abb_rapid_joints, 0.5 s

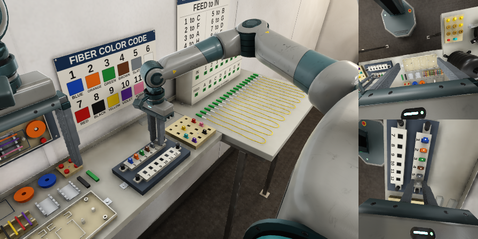R joints 96 33 -108 97 -87 75 -28, 626 -170 48, 0 0 -100, 100 2 0, 27. L joints 125 53 -97 122 119 -96 70, 454 260 317, 0 0 -100, 0 100 0, 128. Torso joints 747. Base. Camera 98 319 627, 54 -63 -56, -76 -65 0
T_ROB_R: MoveAbsJ [96.2,33.1,-107.6,97.4,-86.6,75.1,-28.1], vmax, fine, tool0;
T_ROB_R: g_MoveTo 27.5;
T_ROB_L: MoveAbsJ [125.4,52.8,-97.5,122.1,119.0,-96.3,69.6], vmax, fine, tool0;
T_ROB_L: g_MoveTo 128.0;
Set_torso [747.1];
Set_base [0.0,0.0,0.0];

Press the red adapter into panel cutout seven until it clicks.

T_ROB_R: MoveAbsJ [97.3,33.7,-107.1,97.6,-85.5,76.2,-28.6], vmax, fine, tool0;
Set_base [-0.1,-0.1,0.0];
